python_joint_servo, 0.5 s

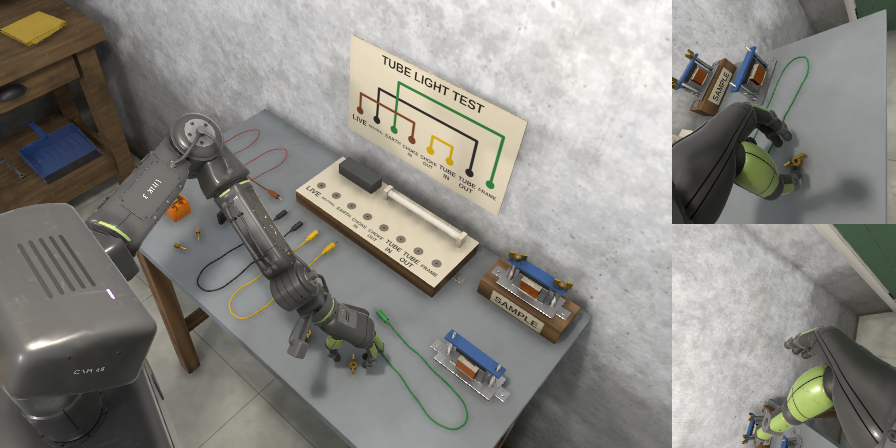R joints 3 41 45 133 -118 77 -75, 430 -391 375, 75 66 -7, 60 -72 -35, 96, tips 15 -12 123, 21 106 124, 4 106 125, -13 107 122, -28 104 102. L joints 95 43 -126 119 35 -40 73, 428 109 50, -1 0 -100, -83 56 1, 40, tips 15 -19 124, 24 -74 125, 6 -74 125, -10 -40 66, -22 -39 59. Torso joints 451. Base. Camera 137 -351 1048, 32 58 -75, 88 -48 1
right.servo_j([0.051, 0.719, 0.779, 2.315, -2.058, 1.337, -1.311])
right.gripper.move(0.096)
right.move_thumb(0.015, -0.012, 0.123)
right.move_index(0.021, 0.106, 0.124)
right.move_middle(0.004, 0.106, 0.125)
right.move_ring(-0.013, 0.107, 0.122)
right.move_little(-0.028, 0.104, 0.102)
left.servo_j([1.659, 0.743, -2.206, 2.080, 0.605, -0.693, 1.277])
left.gripper.move(0.040)
left.move_thumb(0.015, -0.019, 0.124)
left.move_index(0.024, -0.074, 0.125)
left.move_middle(0.006, -0.074, 0.125)
left.move_ring(-0.010, -0.040, 0.066)
left.move_little(-0.022, -0.039, 0.059)
torso.move(0.451)
base.move(0.000, 0.000, 0.000)

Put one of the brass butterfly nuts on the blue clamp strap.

right.servo_j([0.052, 0.721, 0.780, 2.315, -2.057, 1.339, -1.309])
left.servo_j([1.558, 0.719, -2.204, 1.998, 0.502, -0.674, 1.337])
left.gripper.move(0.024)
left.move_thumb(0.015, -0.027, 0.124)
left.move_index(0.024, -0.067, 0.125)
left.move_middle(0.006, -0.064, 0.125)
left.move_little(-0.021, -0.039, 0.059)
